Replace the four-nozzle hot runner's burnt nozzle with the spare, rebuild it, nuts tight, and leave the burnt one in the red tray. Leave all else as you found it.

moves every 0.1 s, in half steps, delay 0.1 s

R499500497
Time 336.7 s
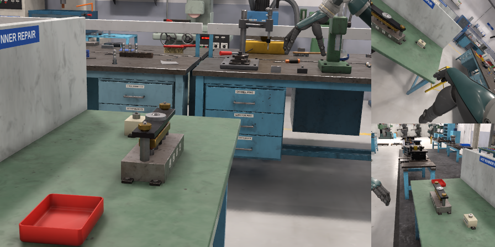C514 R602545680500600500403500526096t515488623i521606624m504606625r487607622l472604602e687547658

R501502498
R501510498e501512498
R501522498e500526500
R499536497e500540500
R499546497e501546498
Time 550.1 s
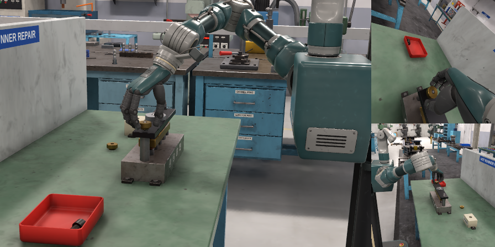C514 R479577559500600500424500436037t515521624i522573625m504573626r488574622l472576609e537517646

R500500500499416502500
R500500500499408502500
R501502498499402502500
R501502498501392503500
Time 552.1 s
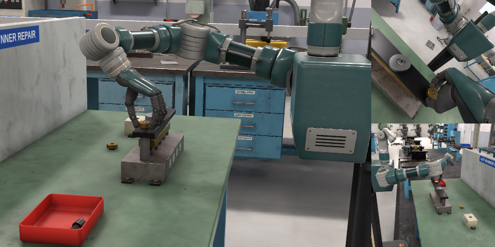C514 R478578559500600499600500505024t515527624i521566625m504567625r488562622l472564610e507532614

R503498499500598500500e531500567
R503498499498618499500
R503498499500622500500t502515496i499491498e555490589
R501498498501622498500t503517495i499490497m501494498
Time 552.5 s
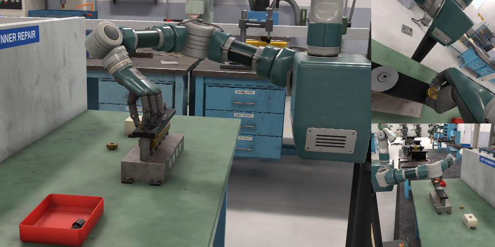C514 R479578559500600500583500444024t515528624i521566625m504567625r488562622l472564610e515531629

R501498498498622499500t503518495i499488497m501493498e571476583
R501498498498622499500
R502496497500620500500e577454558
R502496497500612500500t501517495m500492497
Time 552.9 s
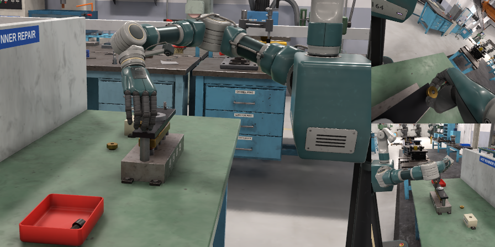C514 R479578559501600500514500401023t516529624i521567625m504568625r488562622l472564610e529525643

R500496496500606500500e564422514
R499496497499596502500
R499496497500586500500e546392465
R500496496500580500500e542372430
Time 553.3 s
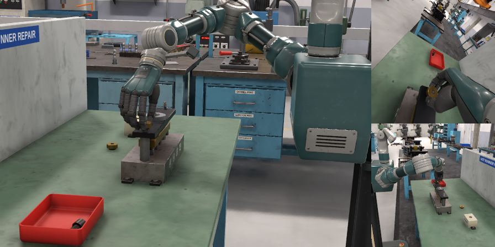C514 R479578559500600499447500415023t516529624i521567626m504567625r488562622l472564610e540508642

R500496496501578498500t500514496i500489497m501494498
R502496497503576499500t500512496i500491497m500495498
R501496498501574498500t500512497
R501498498501580498500i499492498e513442409
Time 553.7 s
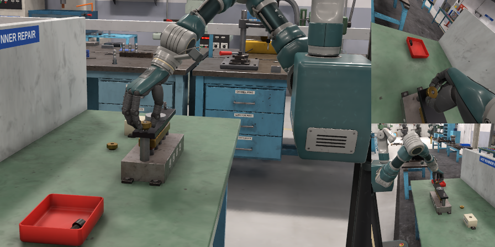C514 R479578558500600500411500454023t516528624i522567625m504567625r488562622l472564610e547483620

R500498500500588500500e485486453
R500498500500594500500e458512476
R498500499501604498500t501514496i499490497e439526473
R498500499501614498500t500516495i499489497e426534460
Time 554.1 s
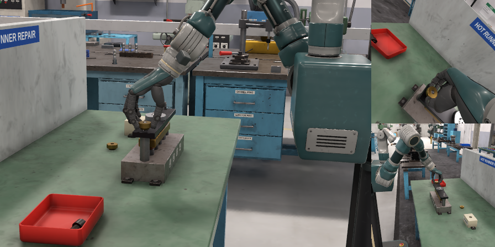C514 R478578558500600499401500512024t517528624i521567625m503567625r488562622l472564610e541483612

R498500499501620498500t500519494i499488497m501495499e414550460
R500500500501622498500i499489497e406568469
R499500502500622496500e419564460
R501500503500622496500
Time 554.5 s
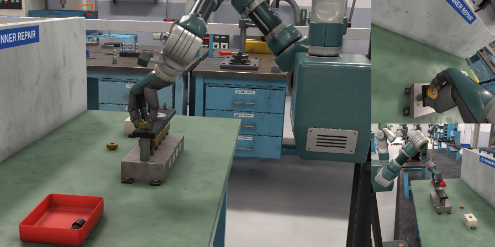C514 R478578558499600499441500581023t516528624i521566625m504566625r488562622l472564610e524494604

R502500501501622498500
R502500501501620498500
R502500501499612497500e473526464
R503500502499602497500t502519494i500491497e491504454
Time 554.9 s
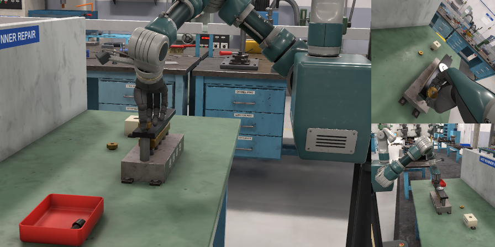C514 R478578559500600500519500598023t515527624i521565625m504566625r488562622l472564610e517499594

R502498501498576499500t501509498i500496499m500498499e509480444
R500498500500544500500t501500500i500501500m500501500e513480456
R500498500499516502500t500499500r500501500l500501500
Rt501498500i499501500m500501500r500502500l500502500
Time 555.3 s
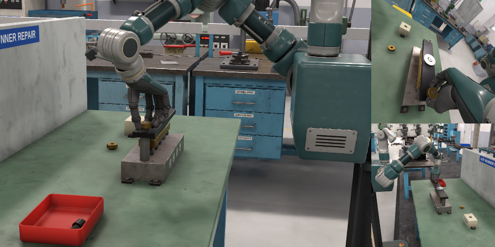C514 R478578559500600500560500580026t514526624i521566625m504568625r488562622l472564610e519496586

R503500499498472499500t501498500i500502500m500502500r500503500l500503500e495506518
R504500498500426500500t501497500i500504500m500503500r500504500l500504500e494510543
R503500495499392502500t500495500i500506500m500504500r500510500l500510500
R503500495499380502500t500496500r500509500
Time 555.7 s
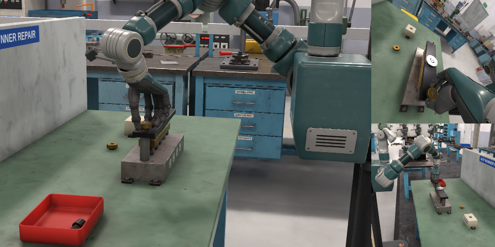C514 R478578559500600500532500595032t515523624i521570625m504571626r488566622l472569610e519497593

R503498495499380502500m500502500
R505500496499380502500e519504583
R504500498499380502500
R503500499499380502500
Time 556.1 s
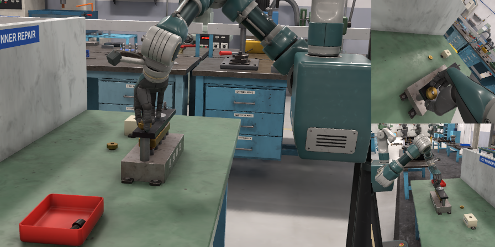C514 R478578558501600499452501588038t515520624i521573625m504573626r488574622l472576610e523496608

R504498498501380503500
R505498496501380503500e543532612
R505500496499380502500
R503500499499382502500e545556609
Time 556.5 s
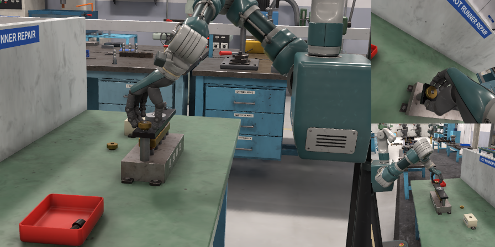C514 R478578558500600500403500523038t515520624i521573625m504573626r488574622l472576610e531502629

R502500501498392503500
R500498500498404503500
R499498497497412501500
R499498497499414502500
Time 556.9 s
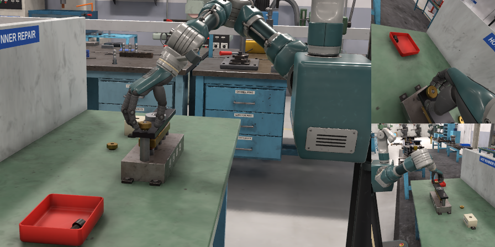C514 R479578559500600500412500453038t515520624i521573625m504573626r488574622l472576610e537514644

R500500500499416502500
R501500503499416502500
R499500502500412500500
R500502500501404503500
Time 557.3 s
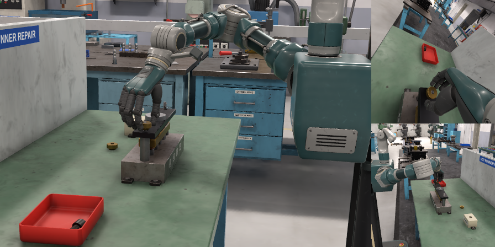C514 R479578559500600499452499412038t515520624i521573625m504573626r488574622l472576610e534527648

R501502498501396503500e448556474
R501500498499388502500
R501498498499382502500e429532436
R501500498499380502500
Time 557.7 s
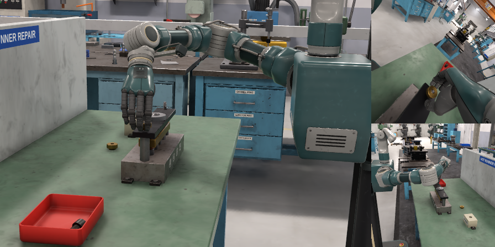C514 R479578559500600499523499403038t515520624i521573625m504573626r488574622l472576610e522536640

R501500498501378503500e429510410
R501502498501378503500
R499500497502378504500t500506500i500495500m500494500r500494500l501496500e443496403
R499500497502378504500i500490500l501491500e459470408
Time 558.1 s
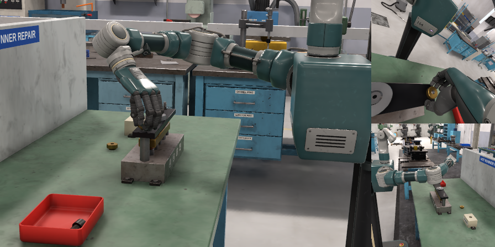C514 R478578559500600498588499452038t515520624i521573625m504573626r488574622l472576610e510539623

R499498497503400502500t500506500i500495500m500494500r500494500l500490500e475448423
R501498498503444502500t500505500i500495500m500494500r500494500l500496500
Rt500501500i500500499l500497500
Rt500506499i500494499m500499499r500495499l500496500
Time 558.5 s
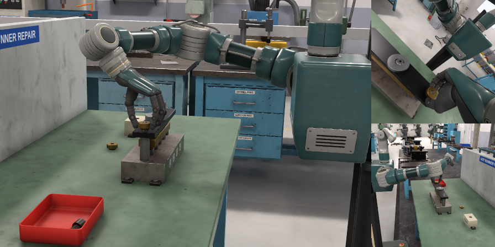C514 R478578559501600498600500506025t515526625i521567626m504566626r488565622l472567610e507532614

Rt501515496i500490498m501498498
Rt502521493i500487496m501495497
R500500500502500501500i499487496
R502500501502504501500t503520494i499485496m500492498r500498500l500498500
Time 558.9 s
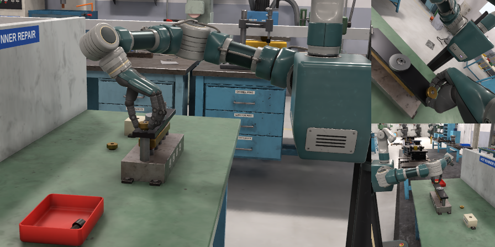C514 R478578559500600498600500506023t515528624i522567626m504566625r488561621l472563610e507532614

R502500501502542501500e509498523
R503500502503586499500
R502500504503614499500e538498578
R502500501501620498500
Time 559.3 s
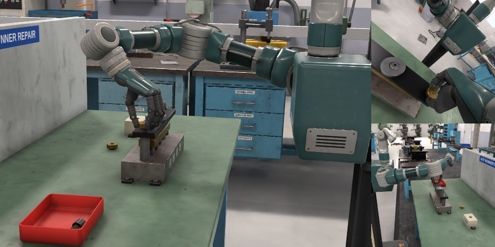C514 R478578559500600499595499470023t513528624i522566626m503565626r488560621l472561610e511532622

R502500501500622500500e563486592
R502500501500624500500
R503500499500624500500t506519494i499486496m501493497e578468580
R501500498500622500500
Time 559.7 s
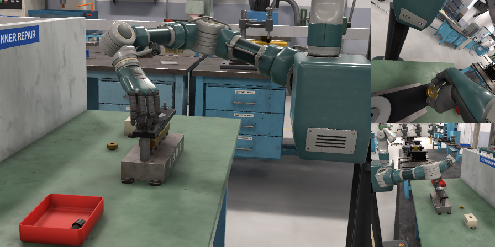C514 R479578559500600500542500409022t513529624i522567626m503566626r488559621l472561610e524528639

R501500498500616500500t505518495
R503500499500610500500e567432525
R503498499500602500500t504519494i498484495
R501498498500592500500e549398474
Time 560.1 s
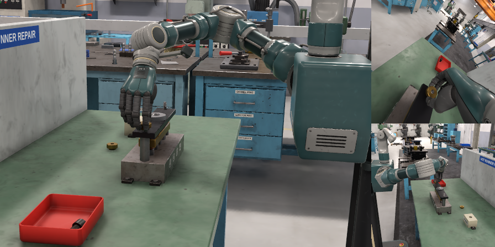C514 R479578559500600500466500406022t515529624i522567626m504566625r488559621l472561610e536515645

R502498497500584500500e542382444
R502498497500578500500e543362406
R502498497500576500500
R502498497501574498500
